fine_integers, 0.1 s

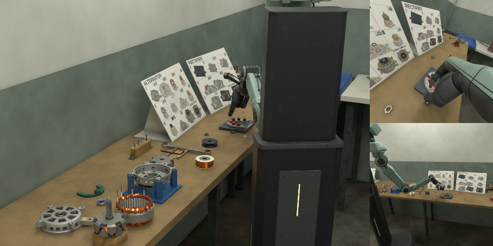R 742 62 101, 8 34 -94, 94 -33 -4, 14, tips 19 32 149, 21 79 150, 8 53 89, -13 49 80. Base. Camera -1744 479 884, 95 -8 -32, -8 -100 0
74172,6187,10143,-23538,-16643,-3817,1443,1930,3248,14893,2056,7938,14994,829,5265,8907,-1318,4877,7966,0,0,0

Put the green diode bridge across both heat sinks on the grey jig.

72769,7347,10410,-22263,-18532,-3221,1434,1971,3320,14889,2048,7919,14989,824,5281,8915,-1316,4877,7976,-3,0,-4
